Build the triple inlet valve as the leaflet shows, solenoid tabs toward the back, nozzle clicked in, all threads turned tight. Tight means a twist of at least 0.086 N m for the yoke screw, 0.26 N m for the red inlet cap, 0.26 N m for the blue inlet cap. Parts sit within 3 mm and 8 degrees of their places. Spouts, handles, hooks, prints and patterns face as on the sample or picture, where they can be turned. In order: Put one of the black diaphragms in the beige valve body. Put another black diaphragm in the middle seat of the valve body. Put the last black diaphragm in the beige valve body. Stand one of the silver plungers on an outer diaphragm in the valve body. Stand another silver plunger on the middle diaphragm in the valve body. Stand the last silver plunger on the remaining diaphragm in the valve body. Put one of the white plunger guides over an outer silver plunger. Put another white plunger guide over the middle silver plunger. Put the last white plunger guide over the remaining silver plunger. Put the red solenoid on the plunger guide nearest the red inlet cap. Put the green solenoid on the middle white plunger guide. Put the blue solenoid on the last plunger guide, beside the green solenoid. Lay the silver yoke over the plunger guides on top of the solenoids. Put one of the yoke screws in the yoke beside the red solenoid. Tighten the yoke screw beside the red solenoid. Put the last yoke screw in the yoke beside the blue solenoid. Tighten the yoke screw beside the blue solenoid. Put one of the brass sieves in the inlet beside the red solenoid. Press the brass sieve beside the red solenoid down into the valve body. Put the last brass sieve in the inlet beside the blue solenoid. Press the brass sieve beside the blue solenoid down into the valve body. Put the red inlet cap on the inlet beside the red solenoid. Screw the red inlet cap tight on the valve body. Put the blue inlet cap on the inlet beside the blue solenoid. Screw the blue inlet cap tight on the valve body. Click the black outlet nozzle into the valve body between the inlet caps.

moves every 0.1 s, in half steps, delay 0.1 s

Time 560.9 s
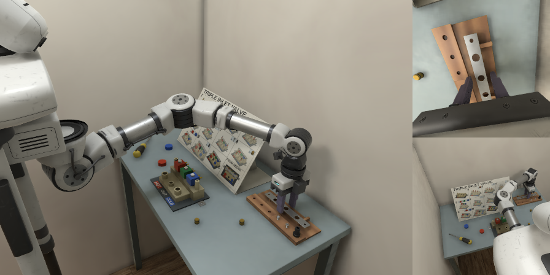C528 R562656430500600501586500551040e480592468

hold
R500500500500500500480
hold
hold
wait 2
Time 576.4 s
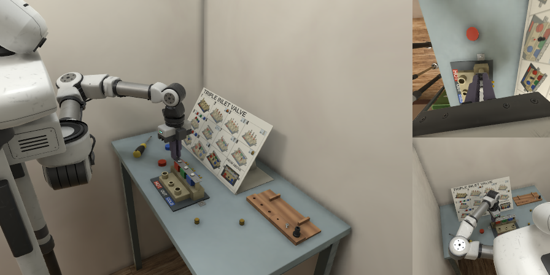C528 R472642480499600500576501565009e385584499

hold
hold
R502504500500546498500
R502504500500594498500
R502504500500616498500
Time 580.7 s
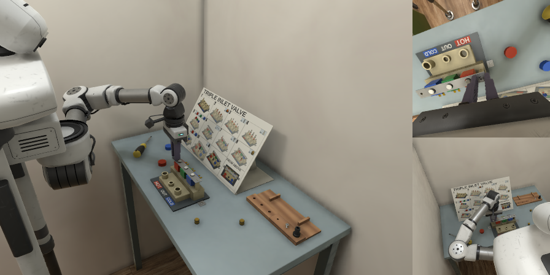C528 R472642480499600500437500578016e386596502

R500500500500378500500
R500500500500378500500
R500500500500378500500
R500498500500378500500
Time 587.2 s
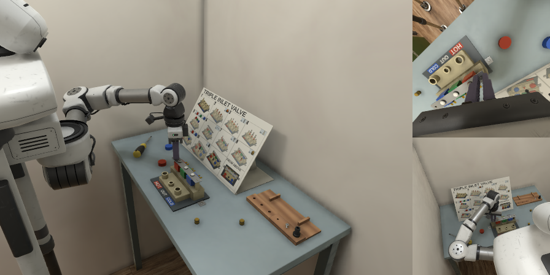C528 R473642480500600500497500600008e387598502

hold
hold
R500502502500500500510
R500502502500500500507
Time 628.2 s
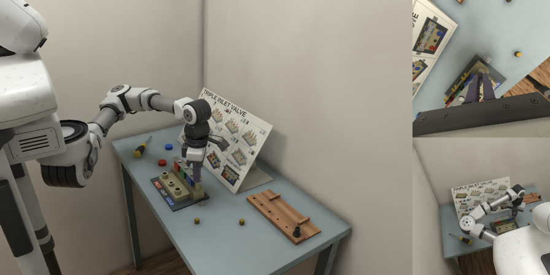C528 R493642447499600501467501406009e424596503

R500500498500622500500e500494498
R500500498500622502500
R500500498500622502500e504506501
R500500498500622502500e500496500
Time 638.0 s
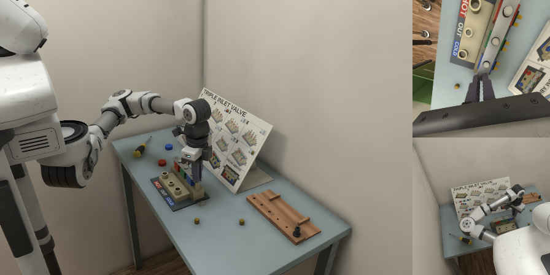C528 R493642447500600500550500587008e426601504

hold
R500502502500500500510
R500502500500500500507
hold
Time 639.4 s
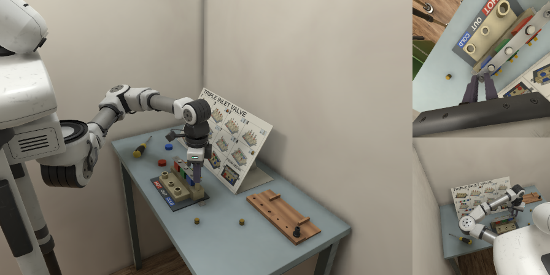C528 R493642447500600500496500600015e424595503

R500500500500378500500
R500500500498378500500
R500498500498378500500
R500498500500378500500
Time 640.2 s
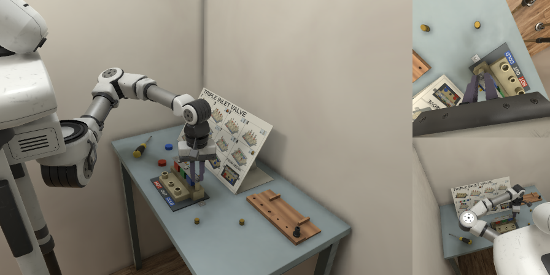C528 R493642447500600501407500463015e420580500

R500500500500378500500e500504502
R500500500500378500500e500500500
R500500500500378500500e500502502
R500500500500378500500e500500500
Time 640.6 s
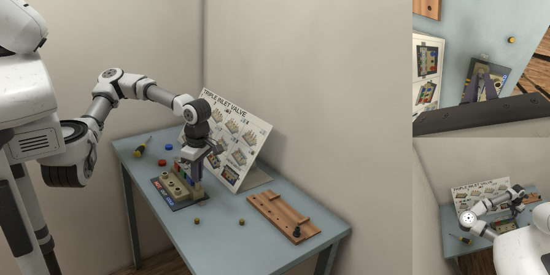C528 R493642447500600500470500404015e420581500

R500500500500378500500e498492498
R500500500500376500500e500496498
R498500500500376500500e498496500
R500500500500378500500e500500500
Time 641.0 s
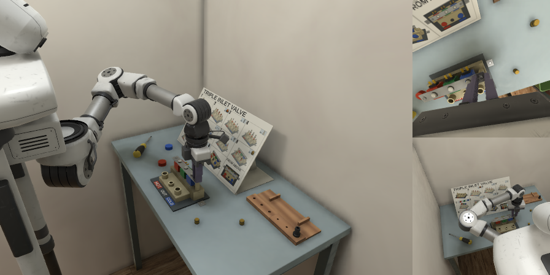C528 R493642447500600501547501412015e420580500

R500500500500378500500e498498500
R500500500498378500500e500504500
R500498500498378500500
R500500500500378500500e497480493
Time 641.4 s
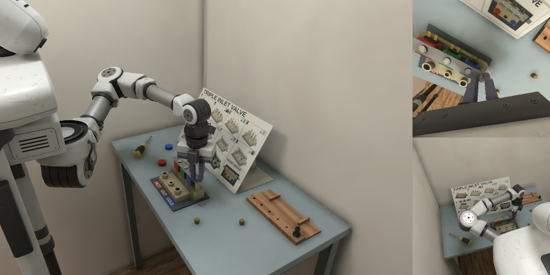C528 R493642447500600500598500481015e420580500

R500500500500386500500e500496498
R500500500500428500500
R500500500500472500500
hold
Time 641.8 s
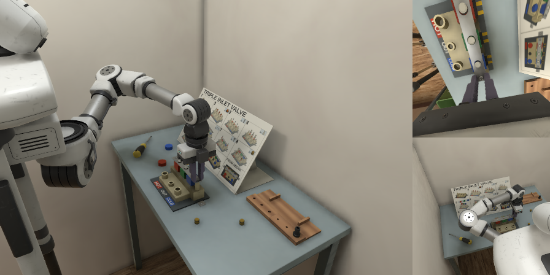C528 R493642447500600500585500553015e419577499

hold
hold
R500500500500500500485
hold
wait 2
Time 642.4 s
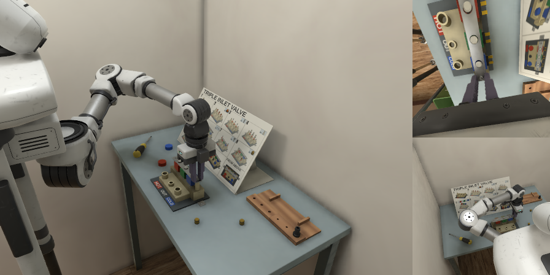C528 R493642447500600500583500555015e419577499

hold
hold
R500500500500528502500
R500500500500574502500e510536512
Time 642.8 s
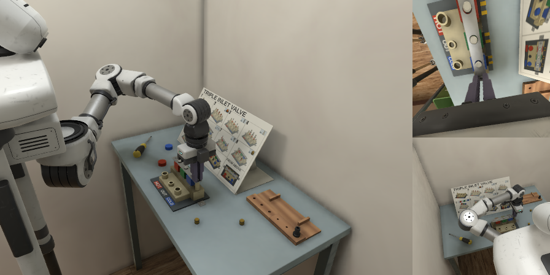C528 R493642447500600500584500554009e419577499

R500500500500608500500
R500500500500620500500
R500500500500622500500
R500500500500622500500
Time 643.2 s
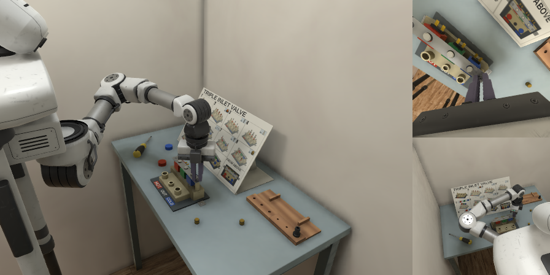C528 R493642447500600500598500479009e421585501

R500500500500622500500e513548508
R500500500500622500500
R500500500500624500500
R500500500500624500500e502504500
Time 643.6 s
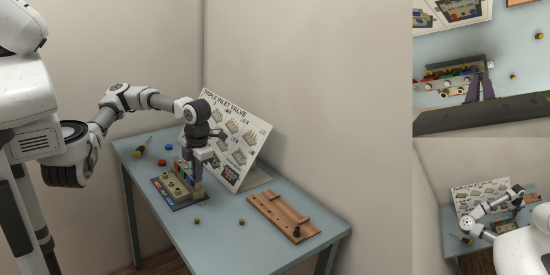C528 R493642447500600500534500406009e424596503

R500500500500622500500
R500500500500622500500e502512502
R500500500500622500500e498500502
R500500500500622500500
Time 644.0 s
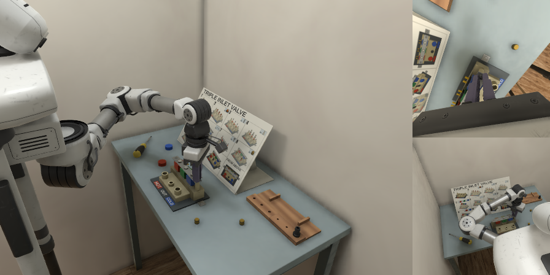C528 R493642447499600500458500409009e424597503

R500500502500604498500e502514500
R500500502500574498500e496496499
R500500500500550500500e492476499
R500500500502542500500
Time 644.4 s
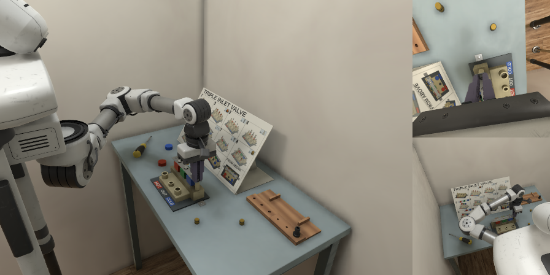C528 R493642447500600500409500458009e424596503

R500500502502540500500
R500500502500540500500
R500500502500558500500
R500500500500590500500e496488499
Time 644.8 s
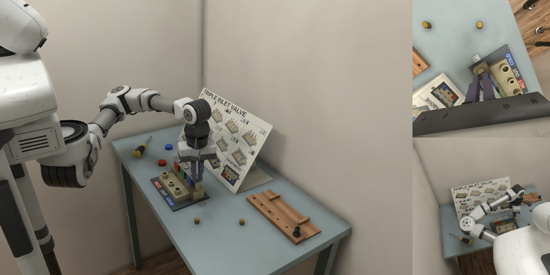C528 R493642447500600500401500484009e424597503

R502500500500612500500
R500500500500620498500e498498500
R500500502500622498500e498494498
R500500502500622498500
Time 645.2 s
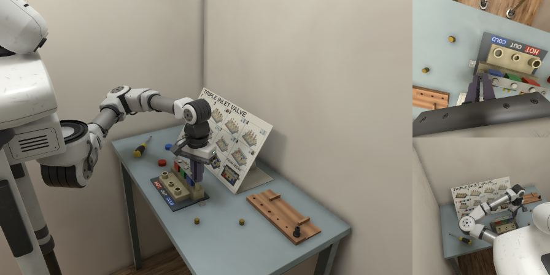C528 R493642447500600500428500569009e424596503

R502500502500622500500e502504500
R502500500500624500500e498490500
R502500500500622498500
R500500502500622498500
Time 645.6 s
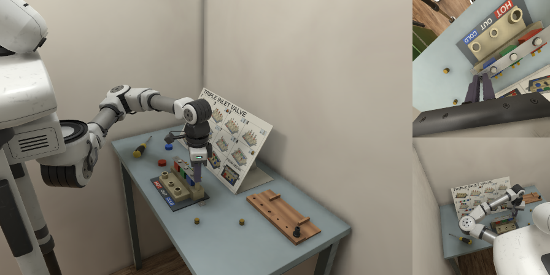C528 R493642447499600500498500600009e424596503

R500500502500596498500
R500500500500548498500
hold
hold
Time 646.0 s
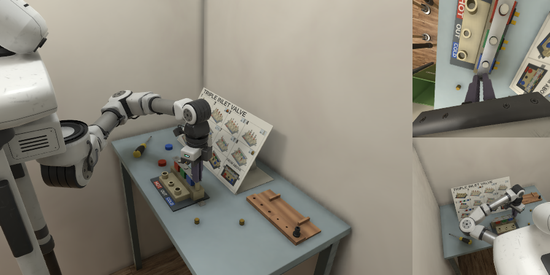C528 R493642447500600500551500586009e425601504

R500500502502500500510
R500500502502500500507
hold
hold
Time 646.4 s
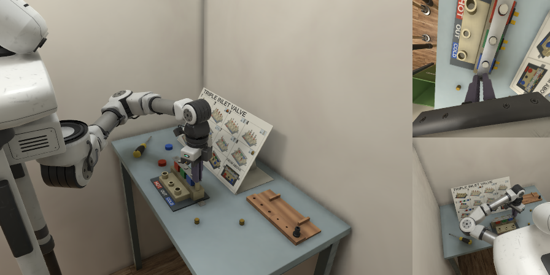C528 R493642447500600500551500586009e426601504

hold
hold
hold
hold
R500500498500454500500
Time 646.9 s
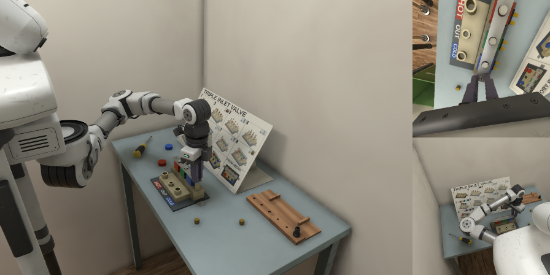C528 R493642447500600501551500586016e425601504

R501500496500408500500
R500500498500388500500
R500500500498386500500
R502500500498384500500
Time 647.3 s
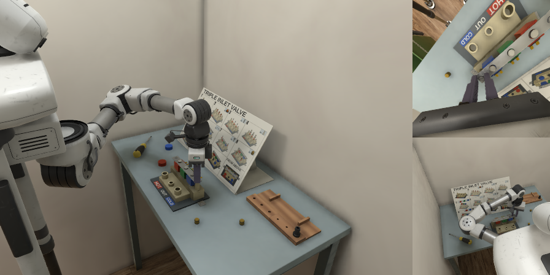C528 R493642446500600501490499599016e425596503

R500500500500384500500
R500500500500386500500
R500500500500386500500
R500500500498386500500
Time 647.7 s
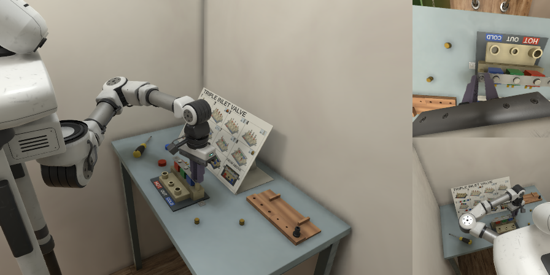C528 R493642446500600501413499550016e422587502

R500500500498386500500
R500500500500386500500
R500498500500386500500e499484494
R500500500500386500500e500500500
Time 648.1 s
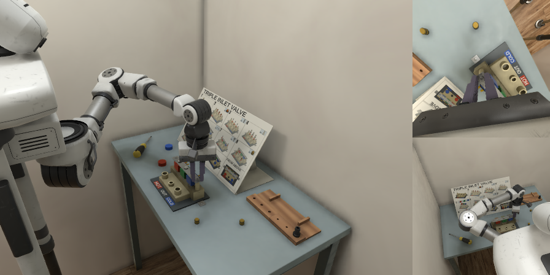C528 R493642447500600501402500479016e421580500

R500500500498386500500e502510502
R500500500500386500500
R500500500500384500500e500500500
R500500500500384500500e500500500
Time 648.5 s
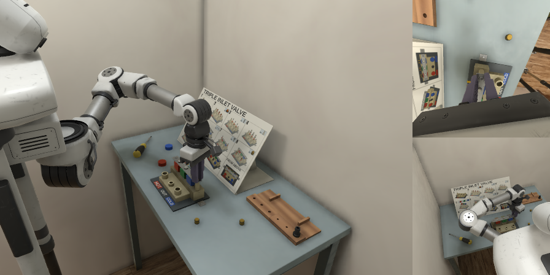C528 R493642447500600501450500413016e420579500

R500500500498386500500e501514504
R500500500500386500500e500500500
R500500500500394500500e500494498
R500500500500432500500
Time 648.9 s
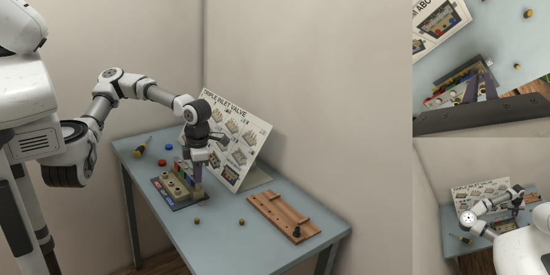C528 R493642446500600500531500405016e420580500

R500500500500474500500
hold
hold
R500500500500500500484
Re500506502
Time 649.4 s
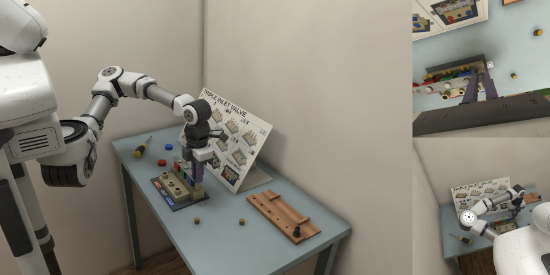C528 R493642446500600500550500413016e420579499

hold
hold
hold
hold
R500500498500508500500
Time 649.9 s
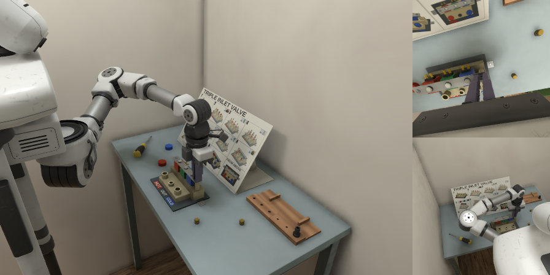C528 R493642447500600500550501413008e420580500

R500500498500548500500
R500500500500590500500
R500500500500612500500
R500500500500616500500
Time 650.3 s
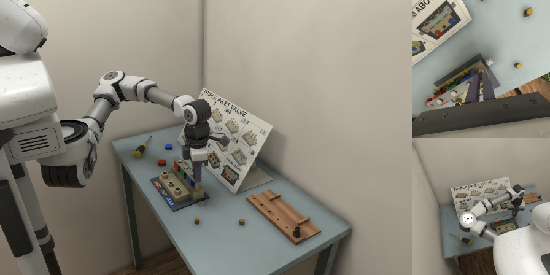C528 R493642447500600500498500400008e421585501

R500500500500616500500
R500500500500616500500
R500500500500614500500
R500500500500614500500
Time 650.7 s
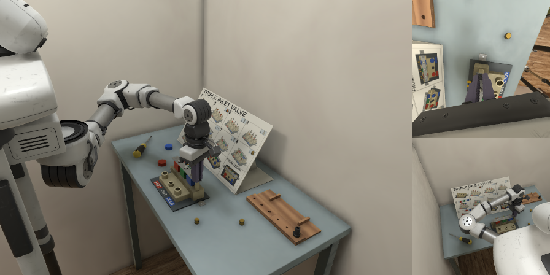C528 R493642447500600500431500428008e423592503

R500500500500616500500e506522503
R500500500500616500500e500506502
R500500500500614500500
R500498500500614500500e498500502
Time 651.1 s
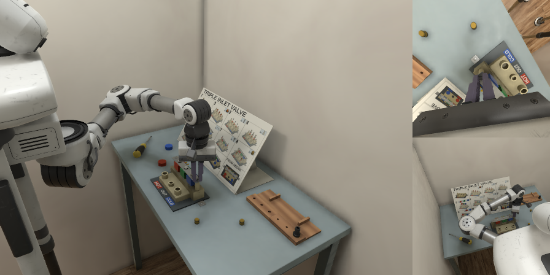C528 R493642447500600500400500503008e424596503

R500498500500616500500e498492500
R500498500500616498500
R500498500500616498500e498498500
R500498500500610500500e496488499
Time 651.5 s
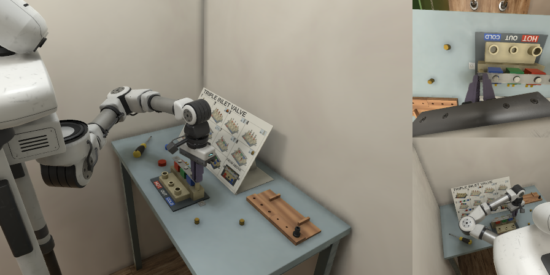C528 R493642447500600500436500577008e424598503

R500498500500590500500
R500498500500568500500
R500498500500556500500
R500498500500548500500
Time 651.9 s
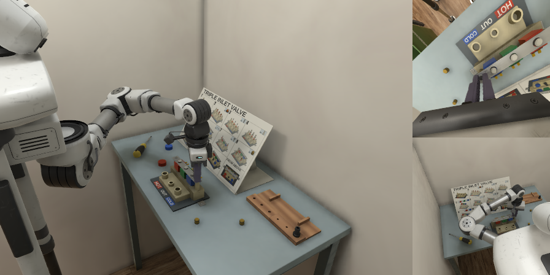C528 R493642447500600500491500600008e425598503

R500498500500532500500
hold
hold
hold
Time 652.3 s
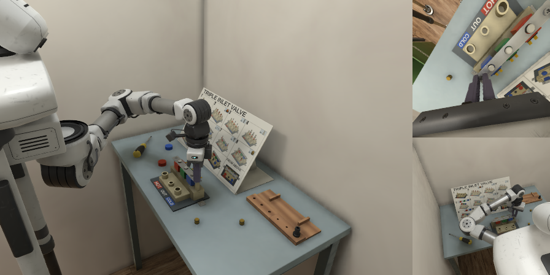C528 R493642447499600500510500600008e425600504

hold
hold
hold
R500496500
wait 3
R500496500500504500500
R500496500500518500500
R500496500500532498500
R500496500500526498500
hold
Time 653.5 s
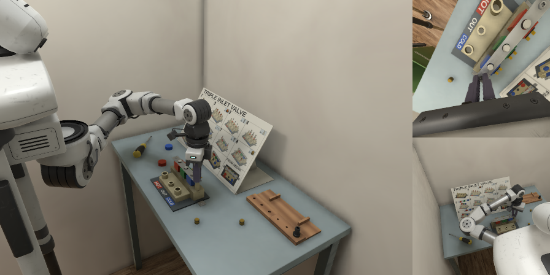C528 R493642447500600500521500598009e425601504

hold
R500496500500502500510
hold
hold
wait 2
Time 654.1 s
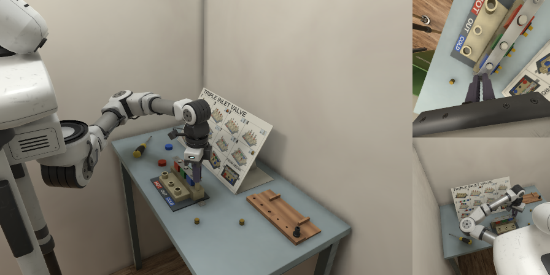C528 R493642446500600500525500597008e425601504

hold
hold
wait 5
R500502500
hold
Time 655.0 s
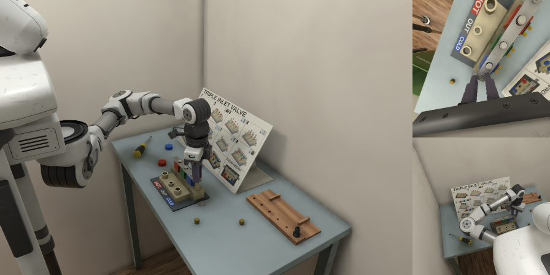C528 R493642447500600500526500597018e426601504

R500502500
hold
hold
R500492500500500500510e496482499
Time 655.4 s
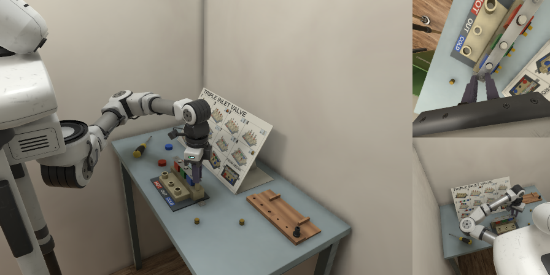C528 R493642447500600500526500597018e425601504

R498482498e494466497
R499480482500498500500e503452492
R501482462500496500500e520460489
R501490437500494500500e544468484
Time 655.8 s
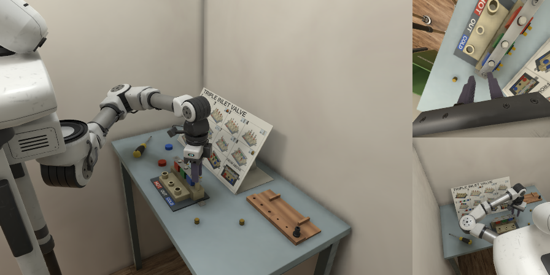C528 R493639444500600500525500597028e425595503

R501498417500492502500
R500512409500492502500
R500526413500492500500
R500544433500494500500
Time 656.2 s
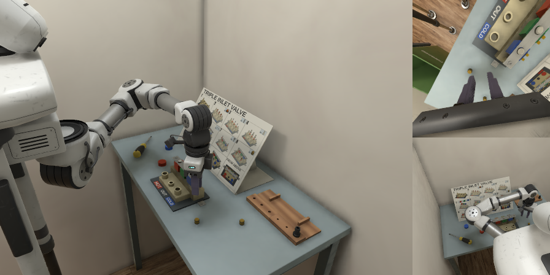C528 R493640427499600501519499598028e437589499

R500556455
R500554478498498500500
R499546492
R500532500
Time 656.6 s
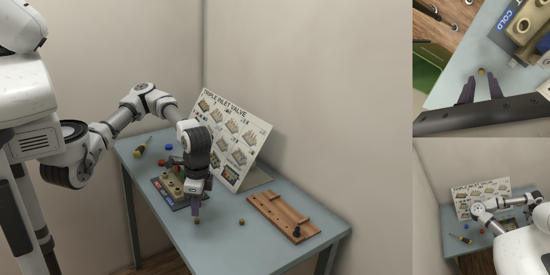C528 R493650419499600501517499599028e447591495

R500520500
hold
R500502500
hold
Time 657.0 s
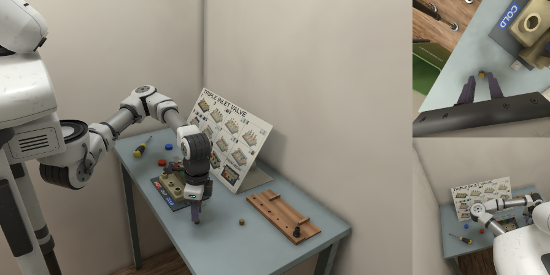C528 R493654418500600500517500599028e447594496

hold
R502514500
R502524500500498500500
R502524500
R500516500
